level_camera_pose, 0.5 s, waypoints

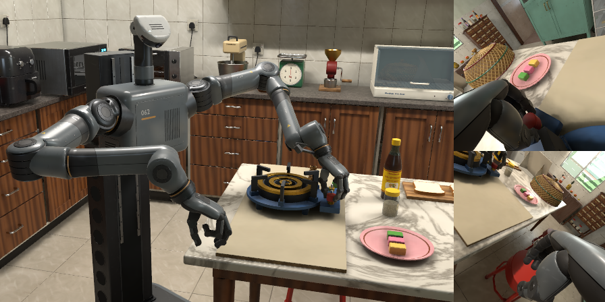R -35 557 1061, 0 100 0, 100 0 8, 30, tips 17 23 123, 26 70 125, 6 70 124, -13 40 66. L 361 602 1472, -2 100 -5, -74 2 68, 21, tips 16 -26 123, 25 -64 124, 6 -63 124, -14 -43 56. Base. Camera 681, 1 29 96, 100 -2 0
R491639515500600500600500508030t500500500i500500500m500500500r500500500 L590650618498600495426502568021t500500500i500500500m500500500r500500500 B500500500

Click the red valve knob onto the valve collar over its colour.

R492639515500600500600500508031 L590650618497600495426501568009
